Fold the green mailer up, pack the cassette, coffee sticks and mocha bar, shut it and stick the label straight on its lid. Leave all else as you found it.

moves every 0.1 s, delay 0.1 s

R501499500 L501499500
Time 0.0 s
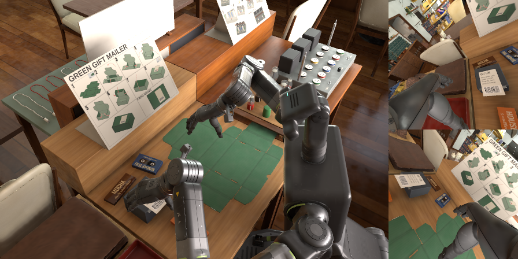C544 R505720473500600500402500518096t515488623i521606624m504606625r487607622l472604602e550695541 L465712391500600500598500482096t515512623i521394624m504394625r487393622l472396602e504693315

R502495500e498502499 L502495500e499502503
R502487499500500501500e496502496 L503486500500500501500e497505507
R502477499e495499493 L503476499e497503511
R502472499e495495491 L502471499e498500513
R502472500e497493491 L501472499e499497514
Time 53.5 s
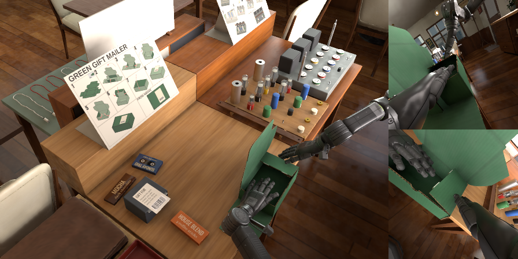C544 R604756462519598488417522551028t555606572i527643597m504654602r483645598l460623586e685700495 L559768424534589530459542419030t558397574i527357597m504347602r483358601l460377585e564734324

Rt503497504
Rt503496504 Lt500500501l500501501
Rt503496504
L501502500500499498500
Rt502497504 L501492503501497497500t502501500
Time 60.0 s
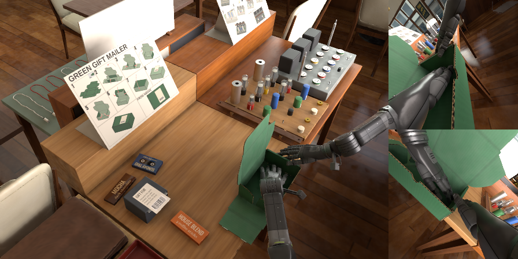C544 R604764467492600503410491543026t557605570i526639602m504654602r483645598l460623586e697706495 L572773446503599510472511405029t555396574i527357597m505348600r483358601l460378586e562728341

Rt497498505i517503491 L503486503m504492488r500497496
Rt497498506i517502491
R500508493501495496500t496498507i517502493 L503496503i500501501m504489487r500501500
R500508494t496499506 L503503503m505488487r500497496
Rt496498506 L503507503m505487485
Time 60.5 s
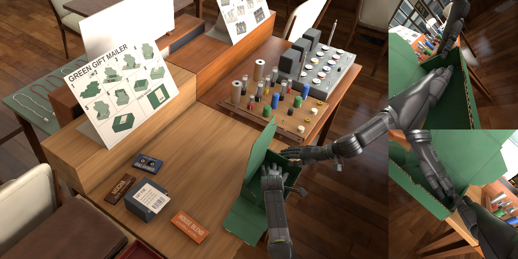C544 R604765466490599503410490542028t558604571i527642596m504654602r483645598l460623586e699707494 L572771446503599510472510405027t555396574i526358598m504351601r483359603l460378585e562727341

R499503494498496491500t494499506 L503508503i500498499m505484481
R499494494495496483500t495499506i517505491 Lm504488486r499497495l500500501
R498485494491496476500t493499507 Lm504489488r499497495
R496478493490496473500t492499506i517502497 L504497505i500500499r499498496
R494473493489496473500t492500505 Li500499498m505491489r499498495
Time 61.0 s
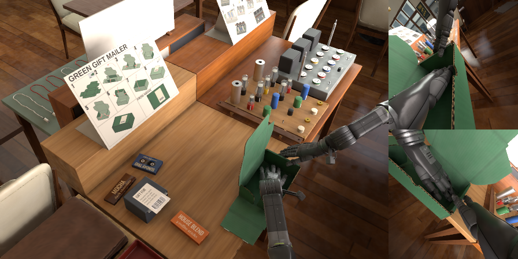C544 R605761466510599494411512544032t558602576i527645593m504654602r483645598l460623586e694703495 L571774445503599511472511405031t555396574i527356597m503345599r483356600l460377585e562729340

R492470492489495474500t494500503 Lr500500499
R493475492490495480500t496500502 L506495502i500499498m506492489r500499498l500500499
R495485492494494489500i517497501 Lr500499500
R497494492t499501499i518497502 Lm507494490
Rt501501498i518498500 Lr500501501
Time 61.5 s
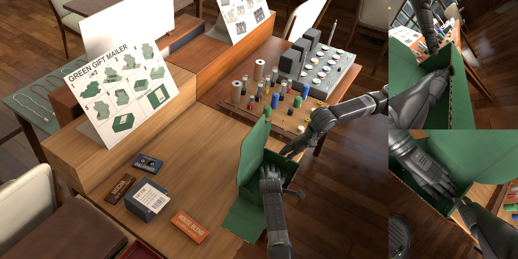C544 R604751466540589480421545542033t551602580i526646593m504654602r483645598l460623586e679695494 L572773446504599511473512405030t555396574i526358599m503345599r482354597l460378585e562728340

Rt503501497i518496501 Li500500499m507494491
Rt504502495i519498499 Lm506493490
Ri519497500 Li500500499m506493490l500500501
R499499494 L503498501i501497497m506493491
R501499498t502500499e500497500 L501497498i501497496
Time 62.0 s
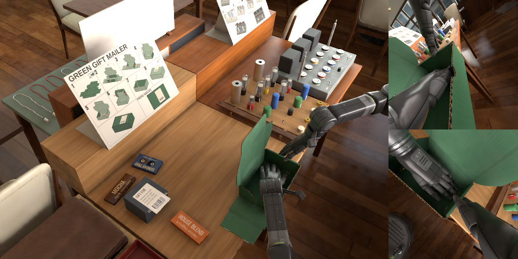C544 R604751466541589480421545542029t555604575i526644597m504654602r483645598l460623586e678695494 L572773446504599511472512405028t555396574i526360602m505346600r482355598l460377585e562728340

R503499501 L499496495i500496495m505493491
R505499503 L498495494i500497496m504493490
R509497510499490502500t499500500i514498498 L499485492494499501500i500498497m503495492l500500499
R515491521500482503500i509499499 L501471488486494503500i500498497m502495493e488473510
R519487530501475505500i504499499 L502458487480489505500i500497495
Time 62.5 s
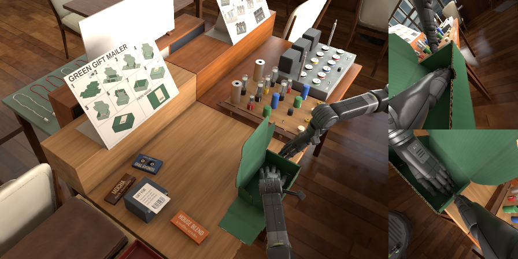C544 R607750469540590483417544535029t557604574i542641597m504654602r483645598l460623586e682694494 L571770442503600506473507404031t555396574i527359600m509342596r482355598l460378586e561727339

R521484535502473506500i498501500 L502455486477487506500i500497496m498501502
R515477524501474504500i488502501 L500457483481489504500m496505507
R505465505501476500500i487502501 L495459475488492502500i500497496l500500501
R489461485500480494500i490501501 L490460467494494501500m497504505
R475468471501486487500i492500500e446480492 L488461464497495500500m499503503
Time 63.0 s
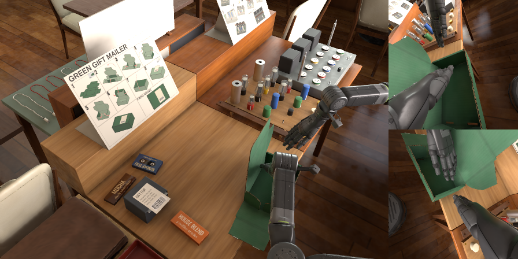C544 R613739480539592501408539499029t556604574i533643597m504654602r483645598l460623586e693691496 L570750433498598478490478403030t555396574i526358599m505344599r482355598l460377585e556711345

R462481465501492481500e423482482 L490469459500492500500
R453492462501497477500e411485470 L492480451503486500500
R453508462499502479500 L493491445505481500500i501498497l500500499
R460523465496506484500 L493494444506479500500i501497496
R472535473495509490500 L490494457507479501500i501498497
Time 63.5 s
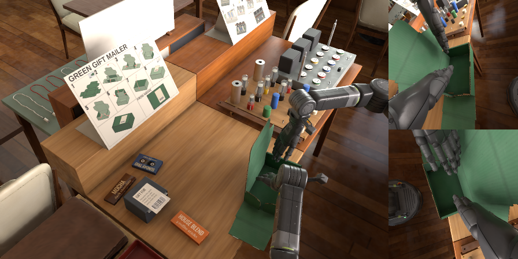C544 R594734464565576504425565491029t556604574i526643597m504654602r483645598l460623586e659684486 L566740411502598482511482402029t555396574i527358599m505347602r482355598l460378586e552706324

R482541481494509495500 L487496475508477502500i500497496
R492539490496506498500 L482499496509476503500
R500532497 L476500510510475504500e502503495
R507524500 L476501517508478504500i500498497l500500501
R511519501 L478501518505482503500
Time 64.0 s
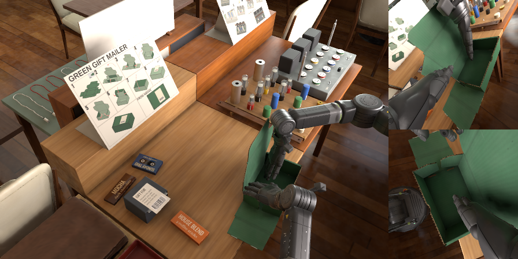C544 R588751456571570492430571494030t556604574i526643597m504654602r483645598l460623586e647695478 L557739405502600498548497413029t555396574i526358598m505347602r483356598l460377585e554707308

R511516501m500501499 L483502520501485501500
R508514501 L485503524500485500500i501497496m499501501r499499499
R505512501 L487503528499485500500m498499500
R503510501499500493500m499497503 L489503529500487500500
Rm499496504 L497500509500498500500i500497496m498498499
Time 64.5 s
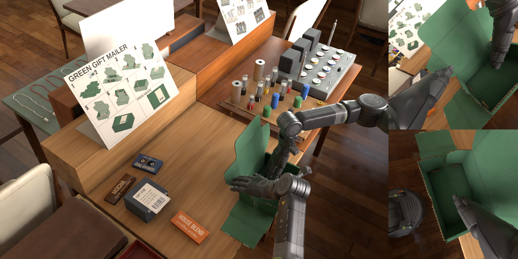C544 R590753457566575493425566495032t556604574i526643597m505659595r483645598l460623586e652697481 L550740415500600500569500428029t555396574i527358599m505348603r482355597l460377586e553709319

Rm499494507 L509497477500511500500i500498498m498499498
L520498451497522499500m499499498
Rm498492510 L528501442492525496500i500498497m500497497e505487444
R505508499m498491511 L529508444489526494500m501497497
Rm499490512 L527513447490526494500i500500499
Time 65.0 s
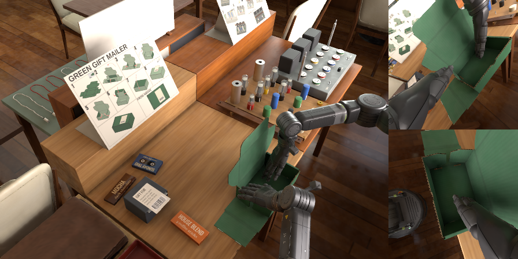C544 R590753456566575493424565495032t556604574i526643597m504660593r483645598l460623586e652697481 L556741401502600494551494414030t555396574i527356596m503346602r482355597l460377586e554707308

Rm500489513 L519525447495527496500i500501501m501499499
Rm500489513 L512536446501528499500
Rm500488514 L505534457503522500500
Rm500487515 L502519477
Rm501487516 Ll500500499
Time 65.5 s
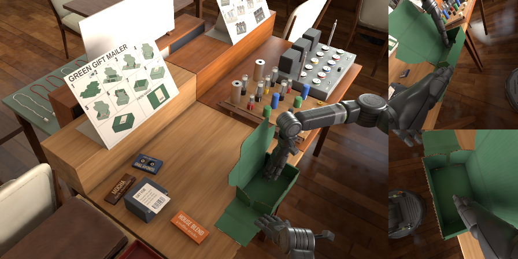C544 R590753456565575493424565495032t556604574i526643597m503659594r483645598l460623586e652697481 L563754377501599490513490401031t555396574i527356597m504345600r482355597l460377586e564703282

Rm501486516 L500500501500500500500
Rm501485517
Rm501484517
Rm500483518 L501499501
Rm501482519 Le501506501
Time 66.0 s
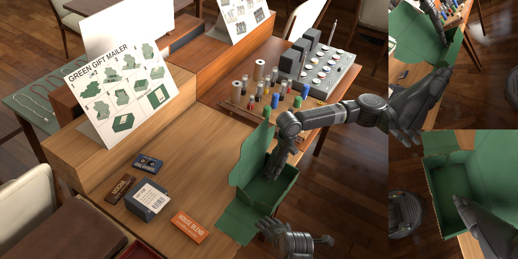C544 R589753457565576493424565495032t556604574i526643597m504658595r483645598l460623586e652697481 L563754377501599490512490401031t555396574i527356597m504345600r482355597l460378585e566702280

Rm501481519 Le503515501
Rm501480520 Le504519501
Rm501479520 Le505521501
Rm501479521 Le506523503
Rm501478521 Le507525504
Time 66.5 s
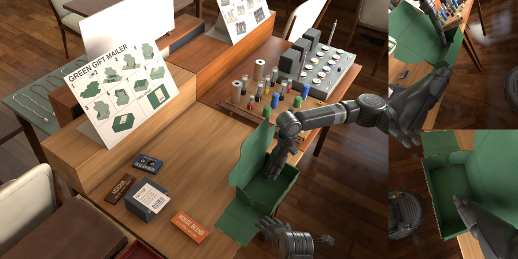C544 R589753457565576493424564495031t556604574i526643597m504657597r483645598l460623586e652697481 L563754377502599490512490401031t555396574i527356597m504345600r482355597l460378585e567709280

Rm501477521 Le508527505
Rm501476522 Le509529507
Rm501475522 Le510532509
Rm500476521e491501493 Le512534511
Le514536514
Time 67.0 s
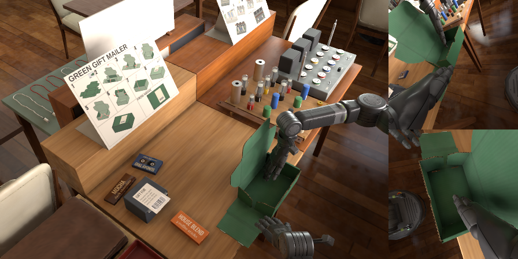C544 R589753456564576493423564495029t556604574i526643597m505653602r483645598l460623586e652697481 L563754377501600490512490401031t555396574i527356597m504345600r482355597l460378585e571722283

Le515537518
Le516537521
Rm499479516 Le518537524
Rm499480516 Le519536527
Rm498481516 L504510495503500502500e534537512
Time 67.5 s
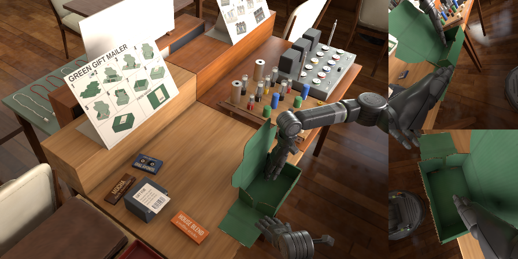C544 R589753456564576493423564494028t556604574i526643597m506651605r483645598l460623586e652696481 L563754377502600490512490401031t555396574i527356597m504345600r482355597l460378585e578740291

Rm498481515 L509527486509498504500e555532482
L513542478514497506500e577527460
L514553481518493509500e601528466
Rm498482514 L513563490520489513500e617525480
Rm498483514 L508563502519485515500e609518498
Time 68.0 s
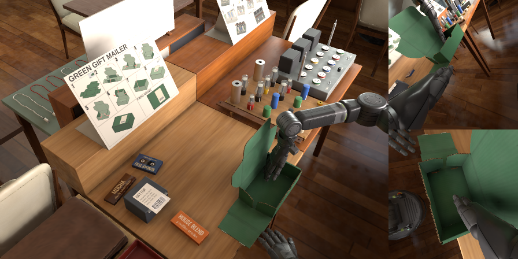C544 R589753456564576493423564494028t556604574i526643597m504651605r483645598l460623586e652696481 L567771371493599511518512402031t555396574i527356597m504345600r482355597l460377585e607755285

Rm499484513 L500554513516484515500
Rm499484513 L491536523513485513500
Rm499484514 L484519529510487510500
Rm499484514 L484502527508491507500
L488486519506495505500
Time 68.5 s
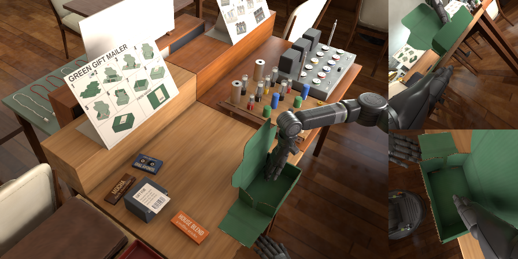C544 R589753456564576493424564494029t556604574i526643597m504652603r483645598l460623586e652696481 L563790379468591528535539415031t555396574i527356597m504345600r482355597l460377585e642762292

Rm498485513 L491478512504498503500
Rm498485513 L490476510
L483476507499508497500m500501501e461502500
Rm498486513 L474471500495520492500e422492481
L465466494493532489500m500500499e389476472
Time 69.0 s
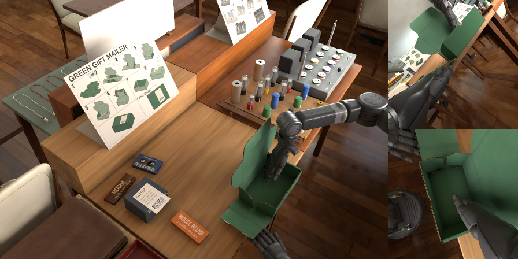C544 R589753456565576493424564494029t556604574i526643597m504653603r483645598l460623586e652696481 L557780384468589532532542415029t555396574i527358598m505346601r482355597l460377585e638765299

L460466493491539488500m500501500e382463483
L458468498492542489500i500498498e392459507
Rm499486512 L458470505493541490500i500498497e406460531
Rm499487512 L460474515494535493500
Rm499487511 L462478527495523497500i500497497m500501502
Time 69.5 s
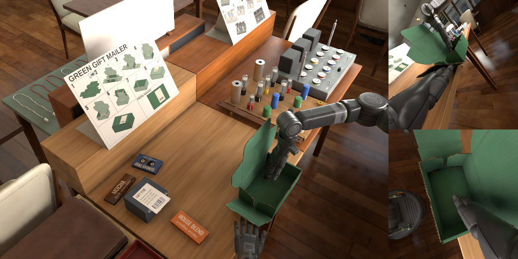C544 R589753456565576493424564494028t556604574i526643597m504652604r483645598l460623586e652696481 L540767383504596528479528406029t555396574i527358598m505348602r482355597l460377585e588750296

Rm498488511 L474480533492508501500i499498498
L491480532484494504500
L509476527475484507500i500498497m500499499
Rm498489510 L521472525468481508500i500498498e478476525
Rm498489510 L528470523467478506500
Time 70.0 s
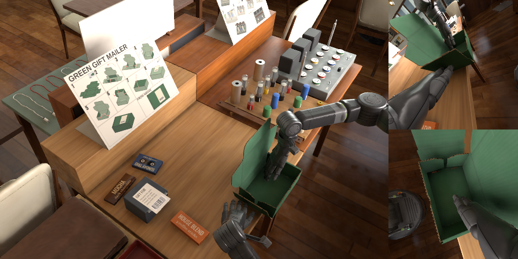C544 R589753456564576493424564494028t556604574i526643597m505652604r483645598l460623586e652696481 L533757395502600502478502403029t555396574i526356597m505348603r482355597l460377585e569739315

Rm498490510 L531474518470473503500i500499499
L533481514475467500500i500500499e486478529
L533487511481463498500i499500500e485472517
Rm498489510 L532493510485461497500i498501501e484469509
Rm498489510 L532498511489460497500i497501501e487473508
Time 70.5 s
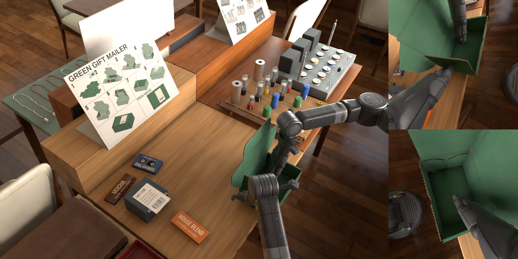C544 R590753456565576493424564494029t556604574i526643597m505653602r483645598l460623586e652696481 L548745401511593464524463410031t555396574i529355595m505347602r482355597l460377585e560727328

L529504512493462498500t499499500e491479507
L526510512497465499500t501500500i496501500e494485503
L519523508503474503500t501499499i495502501e497493491
L512539502510485510500t503500499i494501499e502507477
Rm498489511 L507541498510494511500t504501499i496499498
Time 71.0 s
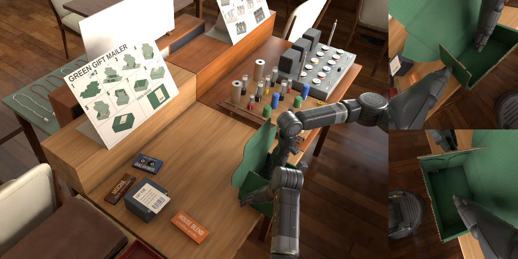C544 R590753456565576493424565494029t556604574i526643597m504653602r483645598l460623586e652696481 L561748406526594476567465435027t552395574i526357598m505347602r482355597l460377585e556717328

L505524499i501498497
L503510500500500501500t503503502i502500500
Li502501502
Lt501502503
Lt504503504
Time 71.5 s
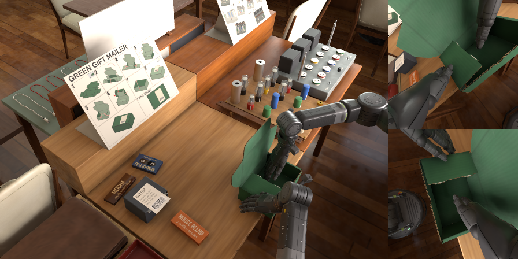C544 R589753456565576493424564494029t556604574i526643597m505653603r483645598l460623586e652696481 L562756406517597485572478435029t556395571i526356596m505347602r482355597l460377585e557721321

Lt504503504
Rm498491510 Lt501502504
Lt500502504
R503507497499502490500m497491509 Lt501503504
R496500489499506491500m497492508 Lt500502504
